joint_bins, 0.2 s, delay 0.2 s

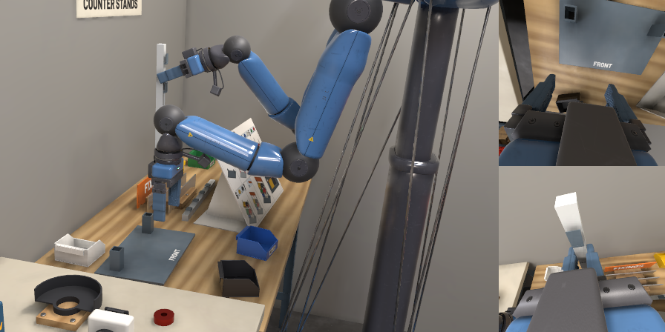R joints -35 15 122 -30 -79 22, 587 9 457, 90 4 -42, 4 -100 0, 20. L joints 8 8 102 0 -110 -8, 474 271 176, 0 0 -100, 0 -100 0, 94. Torso joints 777. Base. Camera 62 1445 695, 17 -94 -30, -98 -20 8

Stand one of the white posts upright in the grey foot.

128 125 127 128 131 130 1 127 127 126 128 131 129 255 113 128 128 128
